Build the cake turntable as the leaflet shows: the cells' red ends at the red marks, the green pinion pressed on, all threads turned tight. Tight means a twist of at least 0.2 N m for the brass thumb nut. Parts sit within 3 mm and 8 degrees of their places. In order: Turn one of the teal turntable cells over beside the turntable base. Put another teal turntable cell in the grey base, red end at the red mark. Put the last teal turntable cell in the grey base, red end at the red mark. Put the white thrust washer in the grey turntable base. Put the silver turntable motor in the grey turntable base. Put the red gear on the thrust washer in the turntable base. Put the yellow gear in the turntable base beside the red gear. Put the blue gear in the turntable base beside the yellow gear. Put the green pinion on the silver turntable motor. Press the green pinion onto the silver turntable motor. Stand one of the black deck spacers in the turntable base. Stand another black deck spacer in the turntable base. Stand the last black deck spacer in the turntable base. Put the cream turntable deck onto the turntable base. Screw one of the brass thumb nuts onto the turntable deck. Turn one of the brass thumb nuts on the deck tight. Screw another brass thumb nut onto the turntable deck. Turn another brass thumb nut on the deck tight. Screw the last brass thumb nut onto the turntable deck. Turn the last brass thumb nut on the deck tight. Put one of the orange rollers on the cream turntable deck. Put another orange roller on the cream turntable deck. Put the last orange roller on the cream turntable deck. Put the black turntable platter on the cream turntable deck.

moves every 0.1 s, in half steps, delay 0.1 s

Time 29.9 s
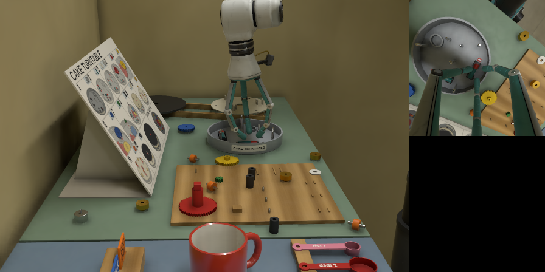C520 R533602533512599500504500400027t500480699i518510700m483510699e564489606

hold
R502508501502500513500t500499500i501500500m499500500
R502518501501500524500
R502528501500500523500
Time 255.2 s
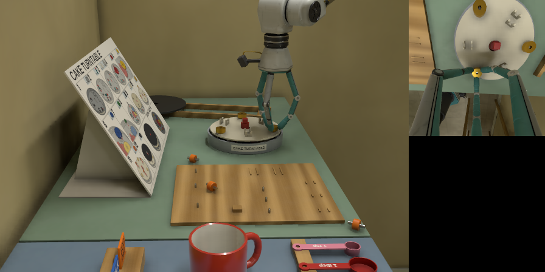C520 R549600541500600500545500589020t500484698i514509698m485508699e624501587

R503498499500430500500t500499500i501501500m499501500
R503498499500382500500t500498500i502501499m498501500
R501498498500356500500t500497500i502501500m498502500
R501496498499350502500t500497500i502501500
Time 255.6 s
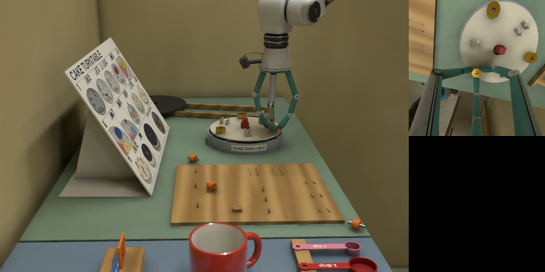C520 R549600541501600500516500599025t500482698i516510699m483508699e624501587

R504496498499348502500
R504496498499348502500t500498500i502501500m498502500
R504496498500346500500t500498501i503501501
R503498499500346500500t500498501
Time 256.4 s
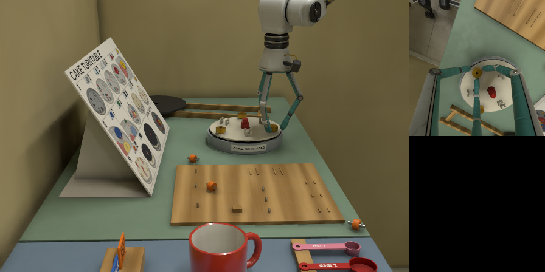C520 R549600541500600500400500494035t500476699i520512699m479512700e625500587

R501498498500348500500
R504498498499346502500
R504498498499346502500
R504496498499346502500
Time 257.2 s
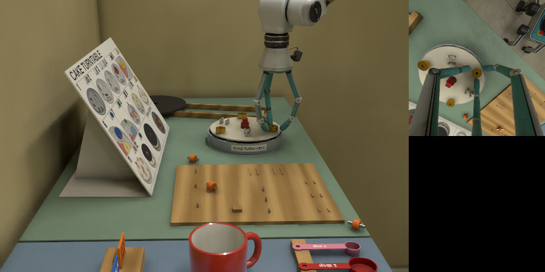C520 R549600541500600500516500401035t500476699i520512699m479512700e625500587

R503498499500346500500
R503496499499348502500
R504496498499348502500
R503496499499348502500
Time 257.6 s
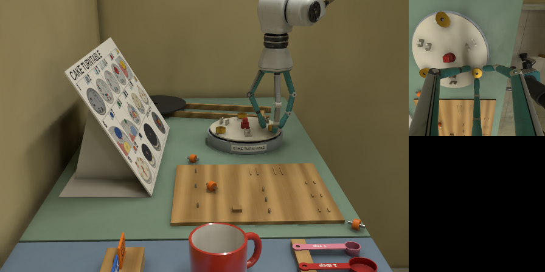C520 R549600541500600500592499461035t500476699i520512699m479512700e624500587

R504498498500346500500
R501498498502372501500
R502498497500420500500
R503496499
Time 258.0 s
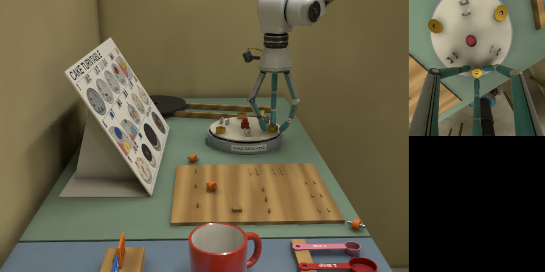C520 R549600541501600500593500537035t500476699i520512699m479512700e624500587

hold
hold
hold
R501498498502504501500t500502500i498499500m503498500
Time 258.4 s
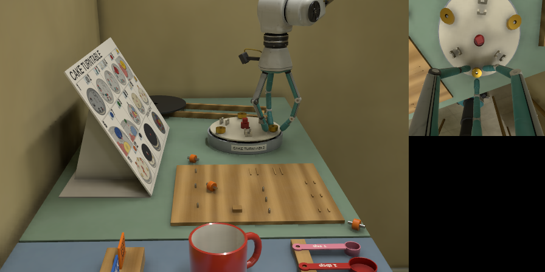C520 R549600541501600500581500558035t500476699i520512699m479512700e624500587

R501498498502508501500t500508500i496498500m505497500
R504498498500510500500t500510500i496498500m505497500
R504496498500510500500t500504500i496498500m505497500
R504496498500510500500i496498500m505498500
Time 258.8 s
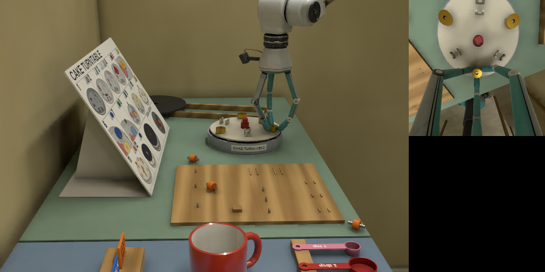C520 R549600541501600500584500555024t500483700i517510699m484509700e624500587

R503496499500518500500i496498500m501499499
R503498499500556500500t500505499i496498499m505497498
R503498499500600500500t500510497i492495496m510494496
R503498499500632500500t500513496i487493494m515490494
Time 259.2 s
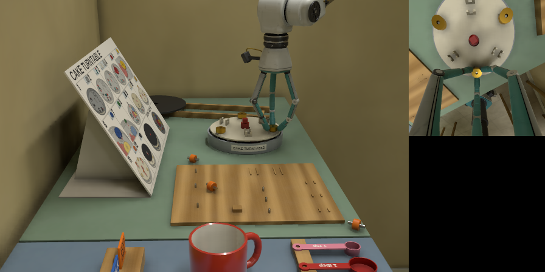C520 R549600541501600500592499538021t500483699i515509700m485509700e624500587

R503496499500646500500i488493495m513489494
R503496499502648501500
R503496499502650501500m512489495
R503496499500650500500
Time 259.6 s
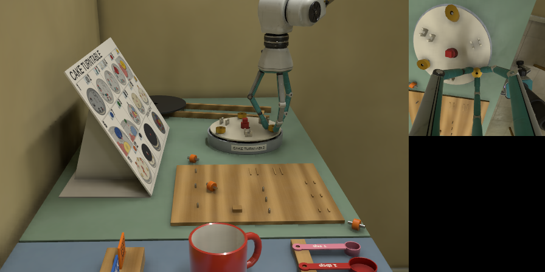C520 R549600541500600500590500457020t500484699i514508699m486509699e625500587

R503496499500650500500
R503496499500650500500
R503496499500650500500
R503496499500652500500i489492496m512488495
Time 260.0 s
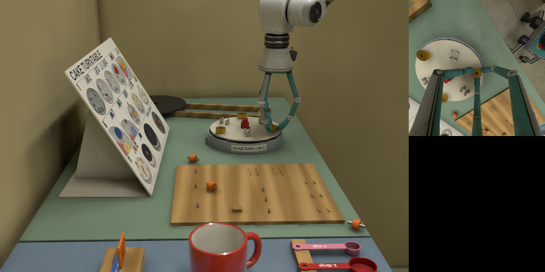C520 R549600541500600500525500403020t500484699i514508699m486509699e625499587

R503496499500652500500
R503496499500650500500
R503496499500650500500
R503496499500650500500m511487495
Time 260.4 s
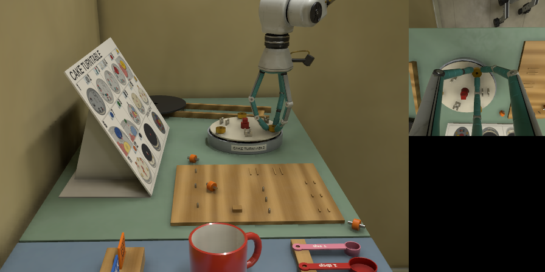C520 R549600541499600500450500414020t500484699i514508699m487509699e625500587

R503498499500650500500
R504498498500650500500
R504496498500650500500
R504496498500650500500
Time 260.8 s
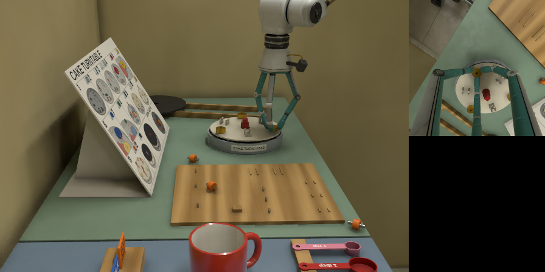C520 R549600541500600501400500494020t500484699i514508699m486508699e624500587

R503496499500650500500
R503496499500650500500
R503496499500650500500
R504496498500650500500m510487495
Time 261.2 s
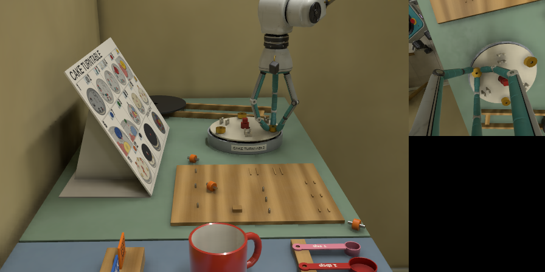C520 R549601542500600501432500573020t500484699i514508699m486508699e624500587

R504496498500652500500
R504498498500652500500
R503496499500642500500
R501496498500602500500
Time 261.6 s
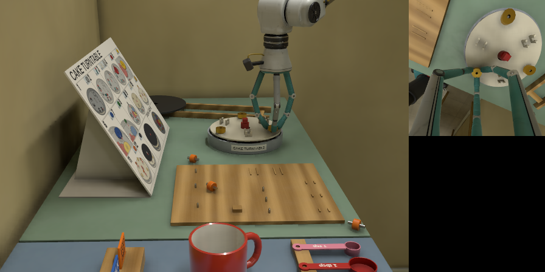C520 R549601541501600500513500599020t500484699i514508699m486508699e624500587

hold
hold
hold
hold
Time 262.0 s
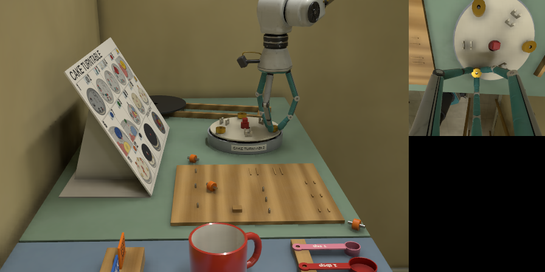C520 R549601542501600500545500589020t500484699i514508699m486508699e624500587

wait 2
R504496498502504501500t500506498i495496498m506494497
R504496498502498501500t500499500i500499500m501500500
R504496498502456501500i501500500m499500500
R504498498500406500500t500499500i501501500m498500500
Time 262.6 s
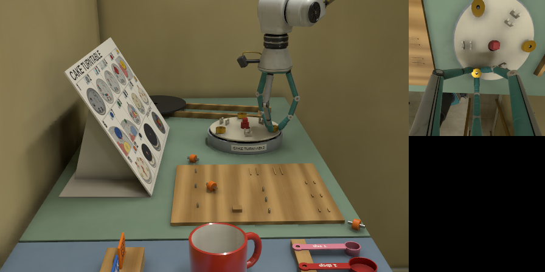C520 R549601541501600500546500589021t500483699i514509699m485508700e624500587

R503498499500368500500t500498500i502501500m498501500
R503498499500352500500t500497500i502501500m498502500
R503498499500348500500t500494500i505502500m495503500
R503496499500346500500t500496500
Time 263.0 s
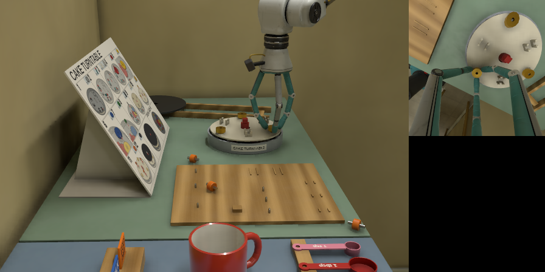C520 R549601541500600501484499599027t500480699i516510699m483509700e624500587

R503498499500346500500
R503496499500346500500
R504498498500348500500m500501500
R502496497500348500500
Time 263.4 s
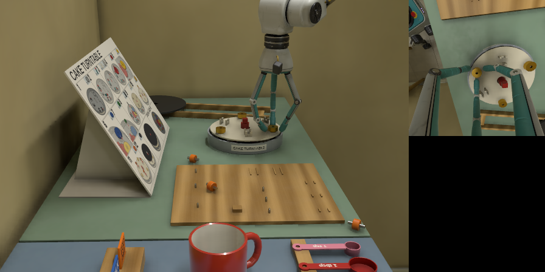C520 R549601542500600501413500549035t500476699i521512699m478512700e624500587

R501498498500348500500
R501496498500346500500
R503498499500346500500
R503496499500346500500
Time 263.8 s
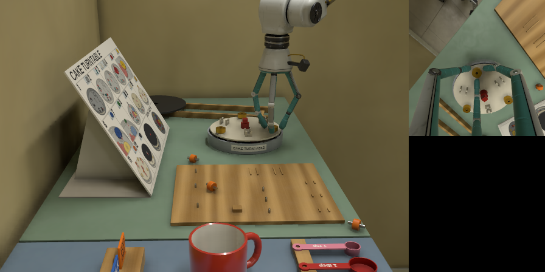C520 R549601541500600500407500463035t500476699i521512699m479512700e624500587

R503498499500348500500
R503496499500348500500
R504498498500348500500
R504498498500346500500
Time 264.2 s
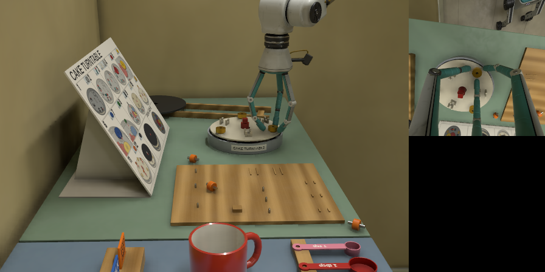C520 R549601541500600500471500404035t500476699i521512699m479512700e624499587

R504498498500346500500
R503498499500346500500
R501496498500346500500
R501496498499346502500
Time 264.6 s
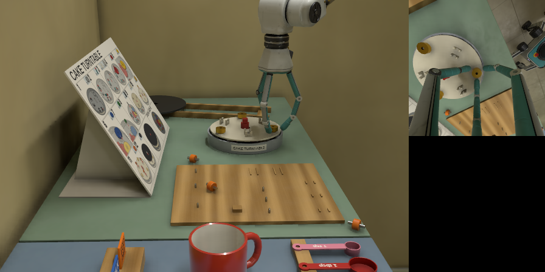C520 R549601541500600500557500418035t500476699i521512699m479512700e624500587

R501496498499348502500
R503496499499348502500
R503496499502348501500
R503498499502354501500
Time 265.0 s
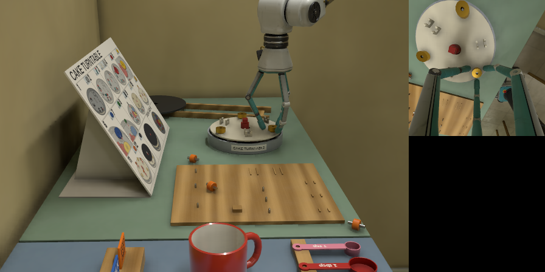C520 R549601541500600499600500493035t500476699i521512699m479512700e624500587

R504498498500396500500
R504498498500444500500
hold
hold
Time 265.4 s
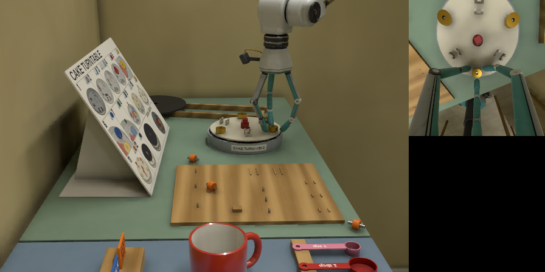C520 R549601541501600500582499557035t500476699i521512699m479512700e624500587

hold
R503496499500504500500t500502500i498499500m503498500
R503496499500508500500t500508500i493496500m508495500
R503496499500510500500t500502500i497498500m503498499
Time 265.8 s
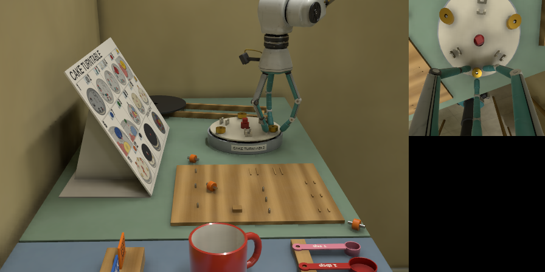C520 R549601541501600500582499557033t500477699i520512699m480511700e624500587

R503498499500510500500t500506498i492495497m508495497
R503498499500510500500t500500501i497498500m503498500
R503498499500518500500t500501500i498499500m502499500
R501496498500556500500t500505499i493497498m507496498
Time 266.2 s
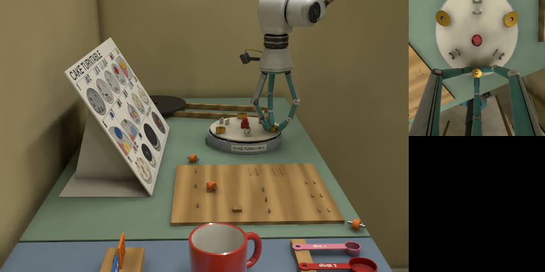C520 R549601542501600500585499552023t500481700i515508699m485508699e624500587

R501498498500600500500t500510496i488494495m512493495
R501498498500632500500t500508497i489495496m510493496
R503498499500644500500t500505499i491497498m507493497
R503496499502648501500i491497497
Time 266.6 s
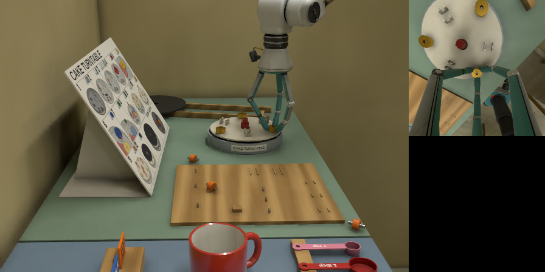C520 R549601542501600500600499499020t500484698i515508699m486509699e624500587

R503496499502650501500t500506498i489496496m509492496
R501498498500650500500t500507498i488495496m511491496
R501498498500650500500t500508497i487494496m512490495
R501498498500650500500
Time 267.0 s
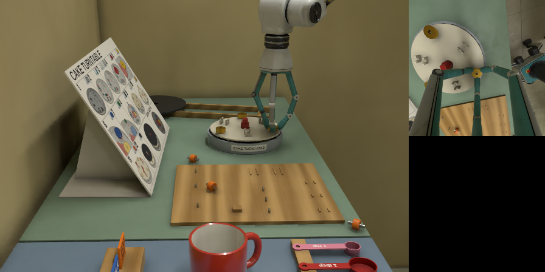C520 R549601541500600500563500423020t500484698i514508699m486509699e624499587

R501498498500650500500
R501498498500650500500
R503496499500650500500
R502496501500650500500
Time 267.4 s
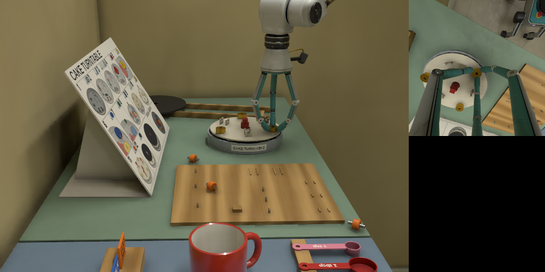C520 R549601541500600500481500402020t500483698i514508699m487509699e624499587

R502498501500650500500
R502498501500650500500i486495495m511490495
R503498499501650498500
R503498499501650498500
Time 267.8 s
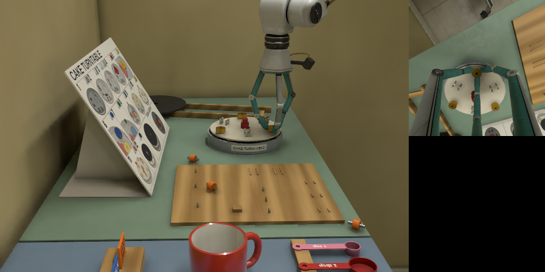C520 R549601541499600500412499452020t500483698i514508699m487509699e624499587

R503498499500650500500
R504496500500650500500
R504496500500650500500
R503498499500650500500
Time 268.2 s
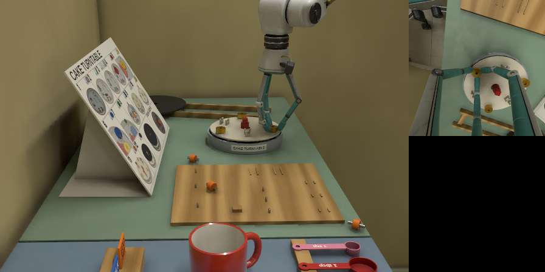C520 R549601541500600500407500536020t500483698i513509699m487509698e624500587

R504498498500650500500t500508498i488493496m510490496
R504496498500650500500
R504496498500650500500
R504498498500650500500
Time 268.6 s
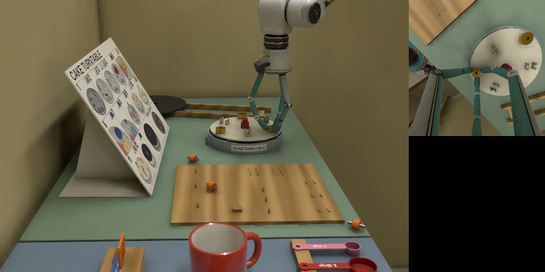C520 R549601542500600500469500595020t500483698i513509699m487508699e624500587

R504498498500642500500
R504496498500602500500
hold
R502496497500518500500t500507498i492494497m508491496
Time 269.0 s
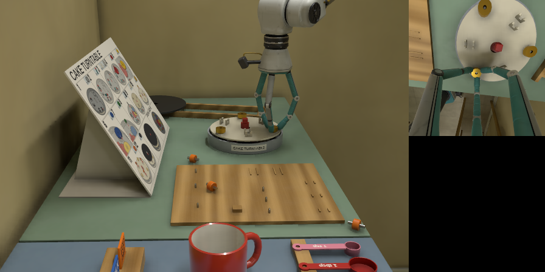C520 R549601542500600500541500591020t500483699i513509699m487508699e624500587

Rt500505499i494495498m506492497
hold
Rt500507498i492494497m507491496
R502498497500502500500t500504499i496497498m504496498
R502498497500506500500t500501500i499500500m500501500
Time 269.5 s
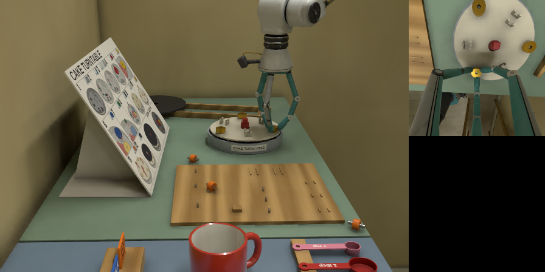C520 R549601542501600500545500590020t500482699i514508699m486508698e624500587

R502498497500480500500t500499500i501501500m499500500
R501496498500430500500t500498500i501501500m498500500
R503498499500382500500t500497500i502500500m498500500
R503496499499356502500t500497500i502500500m498501500
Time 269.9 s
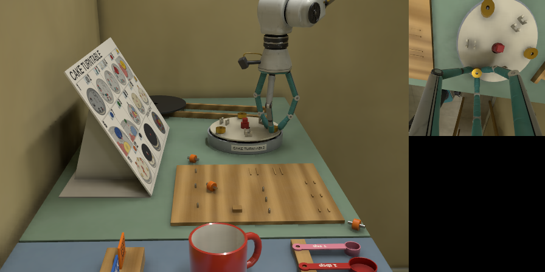C520 R549601541501600500526500597025t500481699i515511699m484509699e624500587

R503498499499350502500i503501500m498502500
R503496499499348502500m498501500
R503498499500348500500t500499500i503502500m497501500
R503498499500346500500t500498500m497501500
